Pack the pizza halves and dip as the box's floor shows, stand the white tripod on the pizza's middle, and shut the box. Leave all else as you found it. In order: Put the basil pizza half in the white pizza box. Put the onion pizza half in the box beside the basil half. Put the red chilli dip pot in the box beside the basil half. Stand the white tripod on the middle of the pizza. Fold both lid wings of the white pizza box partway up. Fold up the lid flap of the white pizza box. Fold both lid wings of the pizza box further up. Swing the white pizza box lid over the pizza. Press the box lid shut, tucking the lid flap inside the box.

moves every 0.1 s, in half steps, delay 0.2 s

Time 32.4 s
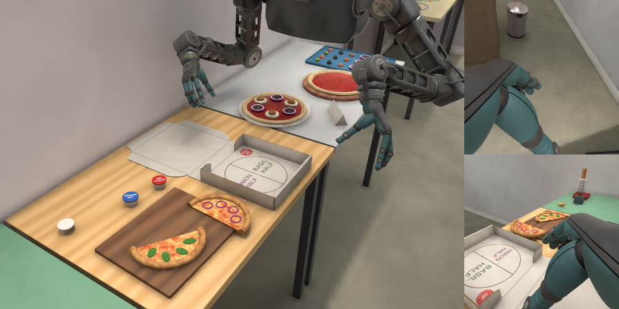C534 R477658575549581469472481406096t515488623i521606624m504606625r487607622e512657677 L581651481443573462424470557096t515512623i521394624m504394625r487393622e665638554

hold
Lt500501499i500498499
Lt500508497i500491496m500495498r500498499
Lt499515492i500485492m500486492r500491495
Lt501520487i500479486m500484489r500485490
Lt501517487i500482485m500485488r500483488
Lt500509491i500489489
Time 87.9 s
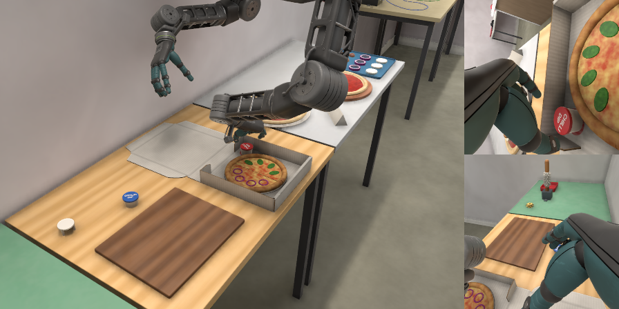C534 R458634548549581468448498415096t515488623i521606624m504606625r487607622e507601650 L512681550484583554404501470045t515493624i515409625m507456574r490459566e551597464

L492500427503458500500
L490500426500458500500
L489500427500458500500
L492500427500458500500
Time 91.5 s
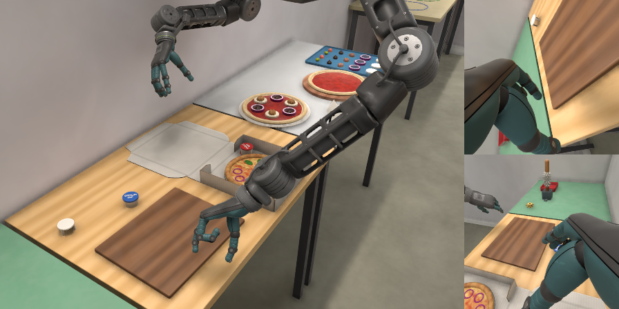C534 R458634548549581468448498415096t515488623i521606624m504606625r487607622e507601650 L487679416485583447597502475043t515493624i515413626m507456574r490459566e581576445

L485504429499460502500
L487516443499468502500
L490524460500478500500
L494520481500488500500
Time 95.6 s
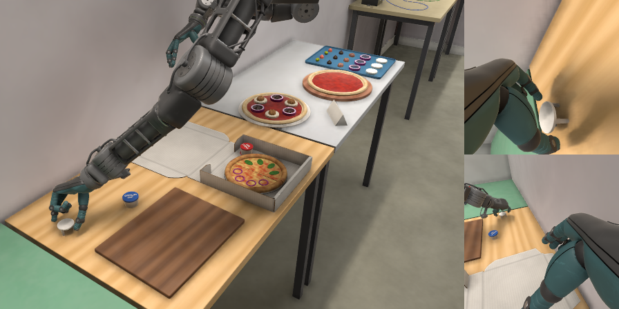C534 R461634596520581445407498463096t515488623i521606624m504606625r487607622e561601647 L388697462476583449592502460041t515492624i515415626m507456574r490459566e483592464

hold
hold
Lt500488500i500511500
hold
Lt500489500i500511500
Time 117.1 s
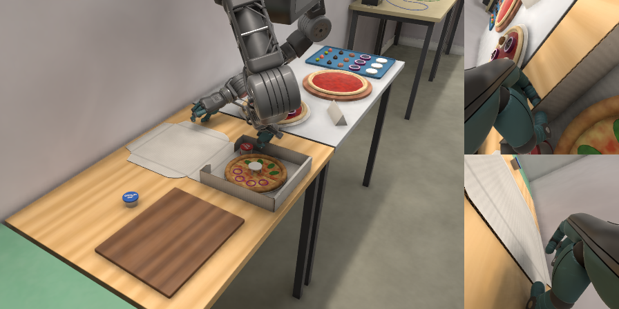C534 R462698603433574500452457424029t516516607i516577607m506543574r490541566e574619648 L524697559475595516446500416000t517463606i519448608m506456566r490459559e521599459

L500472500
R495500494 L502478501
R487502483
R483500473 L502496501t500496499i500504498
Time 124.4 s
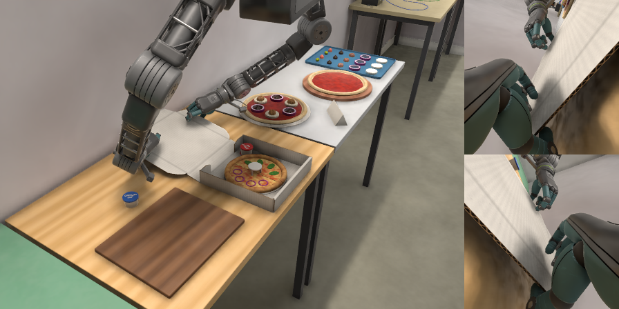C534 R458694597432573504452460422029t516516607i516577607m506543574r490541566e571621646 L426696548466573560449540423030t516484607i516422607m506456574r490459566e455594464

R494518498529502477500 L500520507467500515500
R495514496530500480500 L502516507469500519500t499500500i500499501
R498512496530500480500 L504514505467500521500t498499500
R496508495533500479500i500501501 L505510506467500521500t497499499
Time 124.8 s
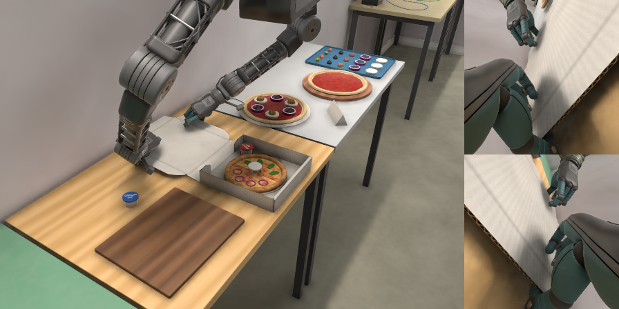C534 R457699597444581518446481418030t518515608i516577607m506543574r490541566e561620654 L425700549461581543447519417030t518485607i516423606m506456574r490459566e453591464

R496500495534500478500t496502498 L505504506466500520500t495498498i499498502
R496494492534500478500t495503498 L505498506465500521500i499498503
R494492491534500478500i500502502 L507492508466500522500t494497498
R492490487534500478500t494503497i499503503 L507492510466500522500t493497497i499496503
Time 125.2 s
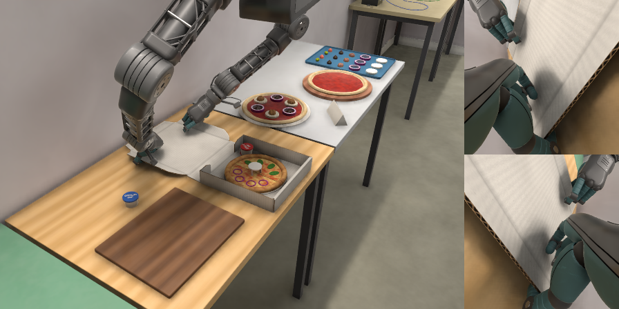C534 R457701597455582535445505416030t519514608i516576606m506543574r490541566e550620657 L425702549450583527446495416031t519486608i516424606m506456574r490459566e450589464

R489490485534498478500 L511492513465500521500i499495504
R489490482530498480500t493503496i499505503 L511492518467500521500t493498496i499494503e468498534
R489490482525500483500i499507503 L513492519474502516500t492499496i498492504e479506529
Rt493501496i499509503 L512496514484502508500i498490504e489506519
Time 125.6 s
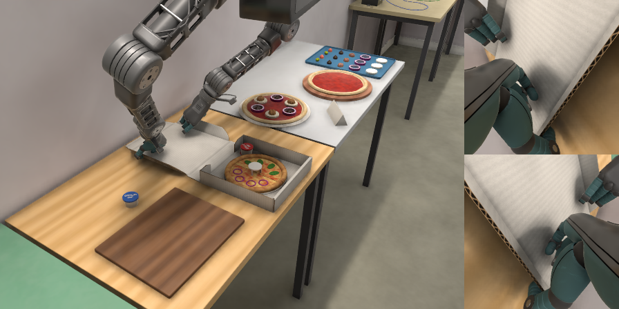C534 R457699596466579552448530420027t518516608i517573606m506543574r490541566e542622652 L426700550439579509449470419027t519483608i517427606m506456574r490459566e443586469

R499498492501500498500t493500497i499510503 L508500506497502500500t492500496i498488503
R503502500490498507500t492500496i498512502 L503504500510500493500t492500495i498488502
R505504506481498513500t493499497 L499506494519500487500i498487502
R505504506477500515500t494499497i498511502 L498508493523502485500i498488501
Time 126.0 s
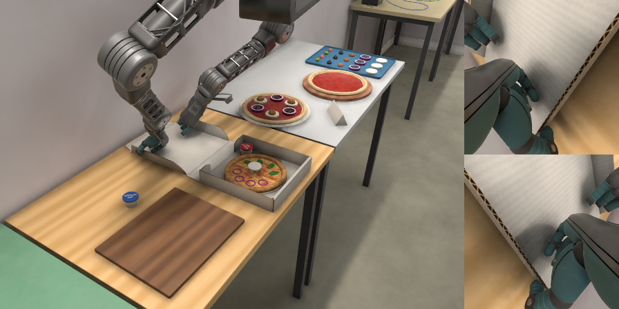C534 R456699596469577555449536422026t516518607i516574608m506543574r490541566e541622652 L426700550436577506450464421027t516483607i516426608m506456574r490459566e443586469

R504506505474500516500i499509501 L499508494526502484500t496502497
R503506502474500516500t497498498 L500510497525502483500t497503498
R503506502474498516500i500504500 L501510496525500483500t499503498
R500506503477500515500t500497498i500501500 L500508497523500485500t501503498i500498500
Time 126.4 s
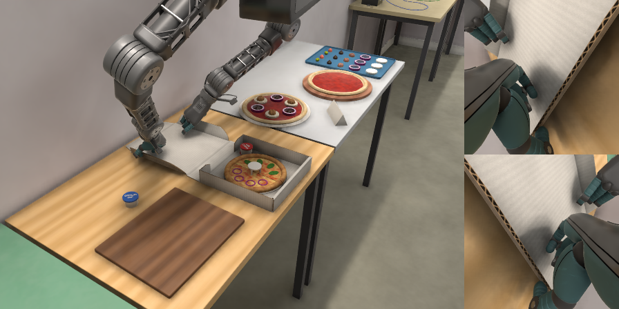C534 R457700597460581542446516417030t512518606i515582609m506543574r490541566e549621656 L425701549445581520447484417030t512482606i515417609m506456574r490459566e448588465

R502506504481500513500t501498498i501495499 L500508497519500487500i500501500
R502506501486500509500t502498498i501493499 L496502492518502489500t502503498i500503499
Rt502498498 L490496483518500489500t503503498i501506499
Rt502497499 L479476477522500487500t503504498i501506499
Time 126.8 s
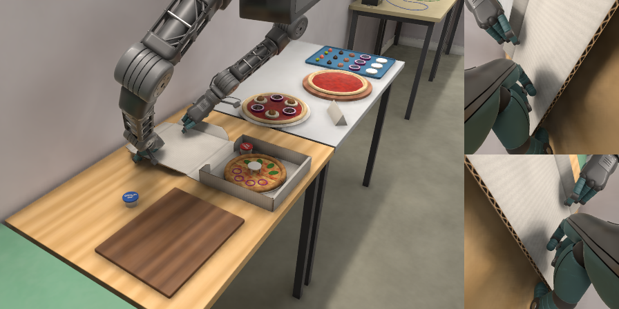C534 R457701597452583529446498416031t512517606i516582608m506543574r490541566e555620656 L425703549454583532446502416032t512483606i515415609m506456574r490459566e452591464

Rt502497499 L466450485529500481500t503502500
R500494500499500502500t502497499i500499500 L454432506533504479500t501501500
R502486501495500506500t502499500 L445432531533510479500
R503480500492500511500 L442450559529518481500
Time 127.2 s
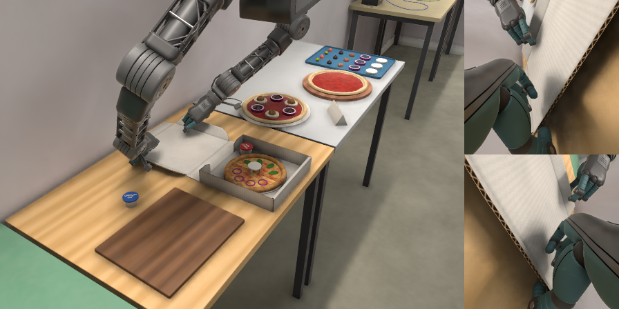C534 R457701597451582527446495416030t515516607i516578608m506543574r490541566e555620656 L421696547463581546447522418030t516484607i516422608m506456574r490459566e451588462

R504476498489498515500 L439478577523526482500
R503474500489500515500 L447512573516526485500
R502476501492500511500t500501500 L462544552510518490500
R503484500492500507500 L484562533505508496500
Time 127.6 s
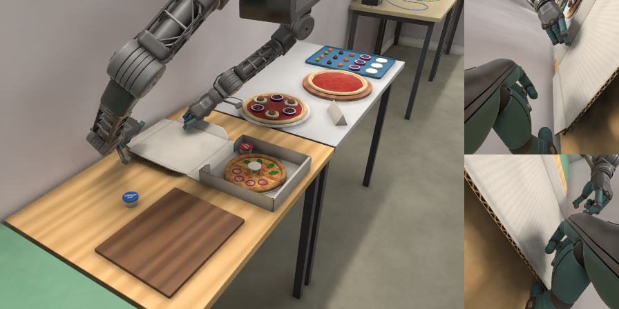C534 R457697596444580522447486416030t516516607i516578608m506543574r490541566e562620655 L410688559481574564441544432030t516484607i516422608m506456574r490459566e443595478

R501490498 L504554532
R501496498498500503500 L516534542499500502500
L526516546496500502500
Rt499500500 L526508539
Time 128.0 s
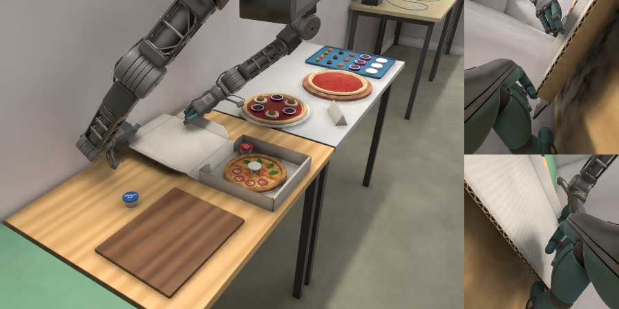C534 R458694597441578519448481417029t516516607i516578608m506543574r490541566e565620654 L408698568487572568439548437030t516484607i516422608m506456574r490459566e443604496

L517502525
Rt499500499 L506502509499500502500
hold
hold
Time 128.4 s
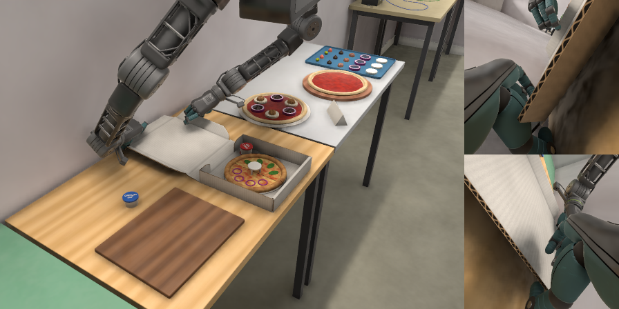C534 R458694596440578519448480417030t517516608i516578608m506543574r490541566e565620653 L412699574487573567438547437030t516484607i516422607m506456574r490459566e444604495

R500502500501500498500 Li500501500
R504518508500500493500
R509528519499500487500t499501499
R516506532501502488500 L500500500
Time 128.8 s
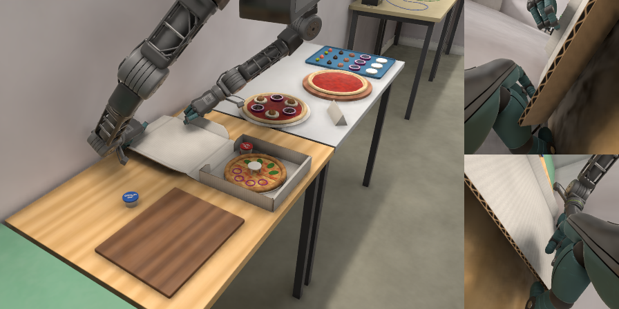C534 R458694596440578519448480417030t516516607i516578608m506543574r490541566e565620653 L412699574486573567438546436030t516484607i516422607m506456574r490459566e444604495

R521470535506500492500
R513440509510500493500t500499500
R494430474513500492500
R481450424509500494500
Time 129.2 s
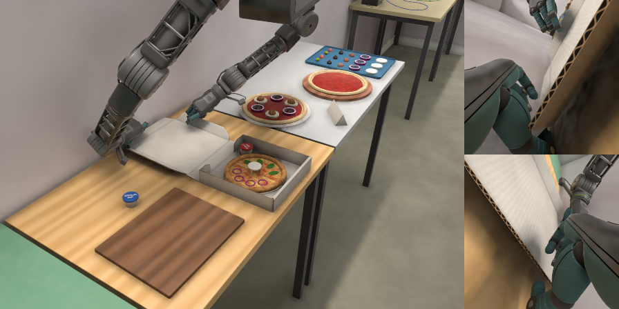C534 R461693602446582521446486417028t515517606i516578608m506543574r490541566e562616664 L412699574486573567438546436029t515484607i516423607m506456574r490459566e444604495

R477482396506500495500
R476502383506500495500e451540417
R473504384506500495500e449536411
R472504386505500496500e451528405
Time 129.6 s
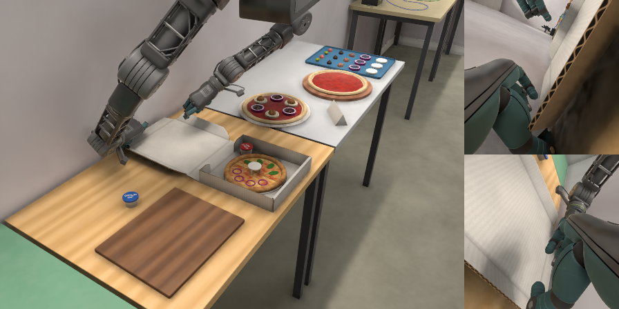C534 R458686587450582526446493416029t516516607i516578608m506543574r490541566e554621655 L412699574486573567438546436029t515484607i516423607m506456574r490459566e444604495

R475508385505500496500e454522400
R472518390505500496500e452514396
R467534396e450506396
R464554414501500498500e448498405
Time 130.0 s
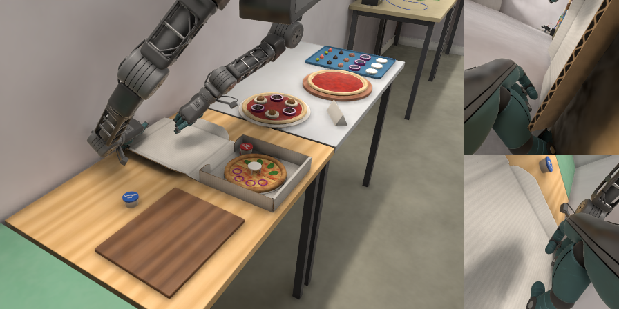C534 R453687565452582530446498416029t516516607i516578608m506543574r490541566e544626636 L412699574486573567438546436029t515484607i516423607m506456574r490459566e444604495

R466568435e436490426
R479566465e439488458
R489554487e453488483 L502498501
R500534500 L505492504495500504500
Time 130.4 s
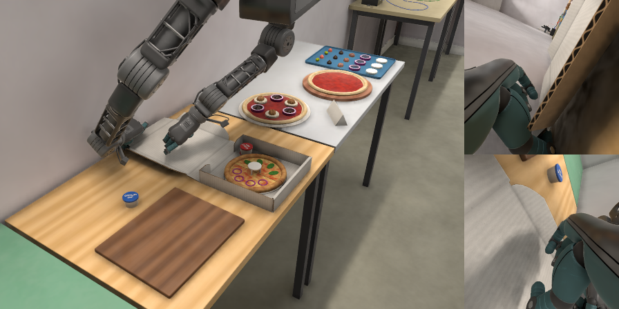C534 R446698548453582531445500416029t516516607i516578608m506543574r490541566e532624620 L412699574486573567438546436029t515484607i516423607m506456574r490459566e444604495

L510480503491500508500
R506518505t502499500i499503501 L517468497
Ri499504502 L523466492498500503500t499497498
Rt504499500 L532472486499500502500t498496498
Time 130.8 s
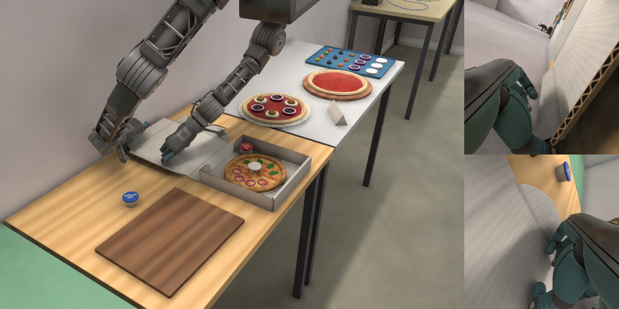C534 R444701547452582530445499416028t513516607i516575606m506543574r490541566e529623620 L412698574483575564436541435032t517486608i516423607m506456574r490459566e443601489

Ri499505503 L537482483496500502500
Rt505499501 L540494480494500505500
Ri499506503 L540504482490500507500t500496497
Rt506499500 L540512482489500509500t501495497
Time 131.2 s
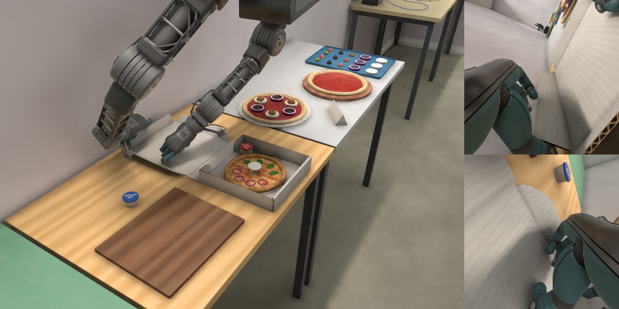C534 R444701547452583530446499416028t513516607i516576606m506543574r490541566e530623620 L417694571482576563436539434032t515486608i516423607m506456574r490459566e444598481

Ri499506503 L537514483489500509500t502495496
Rt505499500 L529512487t503496496
Ri499504502 L514502495
L499492502501498496500t504499498
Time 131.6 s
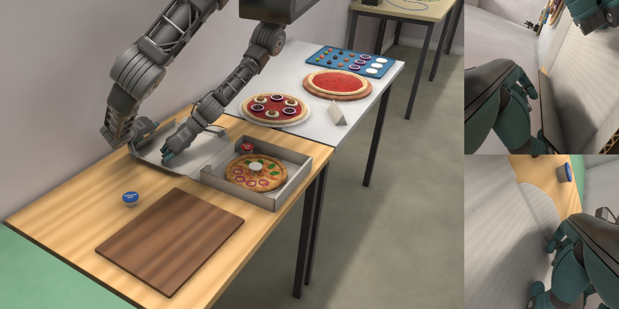C534 R445702547452583530446499416029t516517607i516579608m506543574r490541566e529623620 L422696568477578558433531433028t513482607i516423607m506456574r490459566e445596477

L487482508507498490500t504501499
Rt504498501 L472476514511498488500t504502499
Ri500503502 L465474517510500490500t503502499
L462474514t502502499
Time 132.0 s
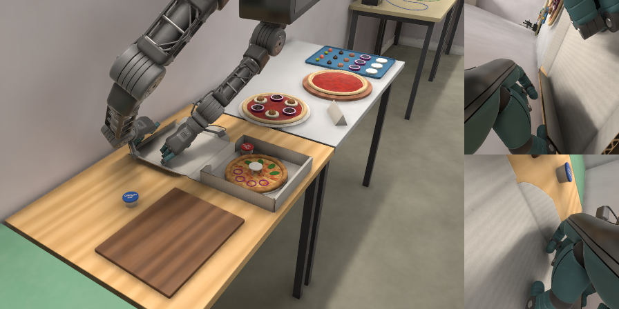C534 R445702547452583530446499416029t516517607i516579608m506543574r490541566e529623620 L420694569480577560434535433026t516481606i516423607m506456574r490459566e444597479

Ri500502502 L465476507t500503499
L479484502499498502500t499503500
Lt498502501
L500500500
